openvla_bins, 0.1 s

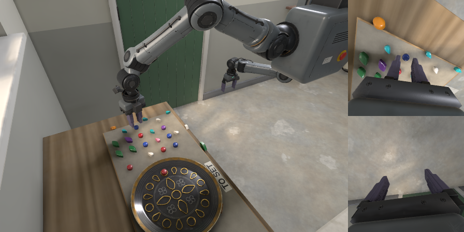R 425 -219 1574, 1 77 64, -88 30 -36, 94. L -169 25 880, 1 77 64, 74 -43 51, 30. Base. Camera 1410, -1 -77 -64

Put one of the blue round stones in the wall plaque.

128 128 128 128 128 128 255 128 132 131 128 128 128 82 128 128 128
